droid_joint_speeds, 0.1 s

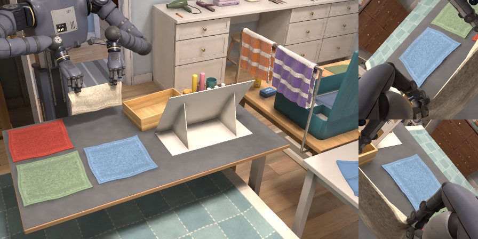R joints 88 51 -104 141 39 -82 94, 409 -142 206, 0 0 -100, 100 5 0, 0, tips 16 31 124, 24 47 125, 6 46 125, -10 43 55, -22 42 51. L joints 42 25 -51 124 34 -92 35, 452 23 205, 0 0 -100, -84 55 0, 0, tips 14 -35 125, 24 -49 125, 7 -51 127, -10 -43 56, -22 -42 51. Torso joints 764. Base. Camera 1759 -908 1004, -58 61 -53, 71 70 3

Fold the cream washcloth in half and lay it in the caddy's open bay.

[0.00, 0.00, 0.00, 0.00, 0.00, 0.00, 0.00, 1.00, 0.000, 0.000, 0.000, 0.000, 0.000, 0.000, 0.000, 0.000, 0.000, 0.000, 0.000, 0.000, 0.000, 0.000, 0.000, 0.00, 0.00, 0.00, 0.00, 0.00, 0.00, 0.00, 1.00, 0.000, 0.000, 0.000, 0.000, 0.000, 0.000, 0.000, 0.000, 0.000, 0.000, 0.000, 0.000, 0.000, 0.000, 0.000, 0.000, 0.000, 0.000, 0.00]
